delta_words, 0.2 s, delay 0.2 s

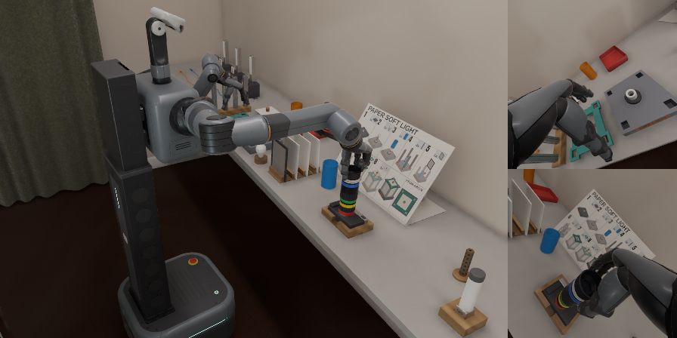R 308 695 1163, 0 100 1, 68 -1 73, 62, tips 17 8 124, 27 86 125, 6 86 125, -13 40 66. L -85 732 1812, 0 100 0, -84 0 -54, 96, tips 17 13 122, 29 -106 123, 6 -107 125, -18 -107 121. Base. Camera 902, 0 51 86, 100 0 0

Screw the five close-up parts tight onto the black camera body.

R up 1 away 2 ccw 49 tipright 1 close 1t500500500i500499500m500500500r500500500 L right 0 B500500500
